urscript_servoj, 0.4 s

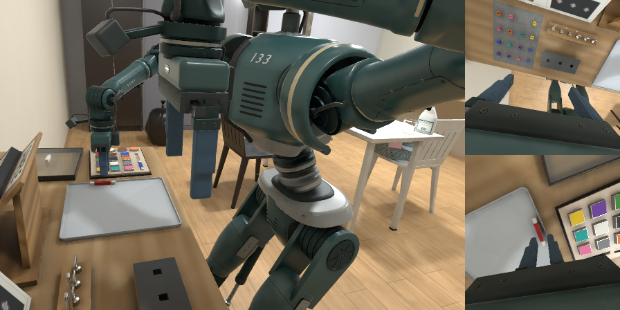R joints 87 63 -107 111 -98 72 -121, 408 -290 51, -1 1 -100, -17 -99 -1, 21. L joints -20 112 42 122 118 -95 45, 333 316 309, 0 0 -100, 0 -100 0, 110. Torso joints 371. Base. Camera 428 661 455, -38 -86 -34, -92 37 9
servoj([1.5181, 1.0937, -1.8598, 1.9304, -1.7050, 1.2627, -2.1108]) # right
rq_move(207) # right
servoj([-0.3531, 1.9479, 0.7299, 2.1239, 2.0550, -1.6649, 0.7771]) # left
rq_move(0) # left
set_torso([0.371])
set_base([0.000, 0.000, 0.0000])

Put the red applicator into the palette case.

servoj([1.5099, 1.0584, -1.8578, 1.9033, -1.7074, 1.2593, -2.2090]) # right
